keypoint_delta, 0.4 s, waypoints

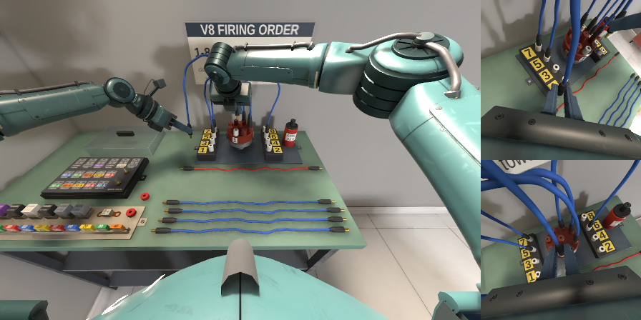R -12 249 519, 14 79 60, 98 -4 -17, 14. L -186 304 482, 59 73 34, 64 -16 -75, 14. Base. Head 0 43. Camera 458, 0 68 73, 100 0 0

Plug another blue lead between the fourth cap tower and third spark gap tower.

R494539555512466533485469537 L550532534493484543511474523 B500500500
